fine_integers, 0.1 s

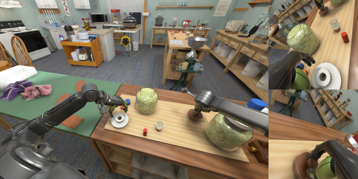R 617 -164 66, 4 -2 -100, 87 -48 5, 19, tips 15 31 124, 24 65 125, 6 65 125, -10 40 59, -21 40 54. L 393 266 93, 1 0 -100, -83 56 0, 68, tips 15 -6 124, 23 -88 126, 6 -88 125, -10 -40 66, -22 -39 59. Base. Camera 102 36 558, 71 32 -63, 41 -91 0
61722,-16355,6629,26724,15766,443,1909,1510,3080,12351,2379,6516,12512,585,6462,12484,-952,3989,5928,-2116,3974,5399,39267,26558,9332,-14643,27717,24,6764,1512,-558,12438,2348,-8814,12562,633,-8832,12533,-1024,-3972,6573,-2167,-3943,5925,0,0,0

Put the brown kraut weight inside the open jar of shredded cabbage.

61271,-13334,9721,26239,16739,461,409,1710,5280,11551,2179,5316,12112,585,5262,11984,-952,4089,5728,-2112,4074,5259,39232,26587,9333,-14643,27716,18,6796,1524,-527,12437,2352,-8809,12564,629,-8845,12533,-1029,-3978,6572,-2103,-3946,5990,-11,-15,-1
